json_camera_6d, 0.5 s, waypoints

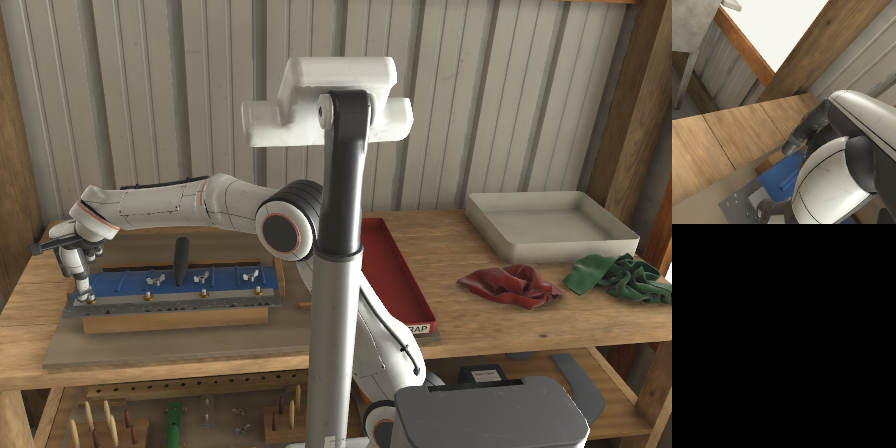R -564 125 1263, -15 82 56, -63 -51 58, 41, tips 23 25 176, 21 114 178, 9 62 105, -14 57 94, -30 56 84. Base. Camera 861, 6 -88 -47
{"arm": {"position": [-0.564, 0.125, 1.263], "rotation": [-0.761, 0.261, -0.594, -0.630, -0.515, 0.581], "gripper": 0.041, "thumb": [0.023, 0.025, 0.176], "index": [0.021, 0.114, 0.178], "middle": [0.009, 0.062, 0.105], "ring": [-0.014, 0.057, 0.094], "little": [-0.030, 0.056, 0.084]}, "base": [0.000, 0.000, 0.000]}

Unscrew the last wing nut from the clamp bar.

{"arm": {"position": [-0.537, 0.114, 1.288], "rotation": [-0.762, 0.260, -0.593, -0.629, -0.512, 0.585], "gripper": 0.049, "thumb": [0.021, 0.018, 0.176], "index": [0.021, 0.114, 0.178], "middle": [0.009, 0.062, 0.105], "ring": [-0.014, 0.057, 0.094], "little": [-0.031, 0.056, 0.084]}, "base": [0.000, 0.000, 0.000]}
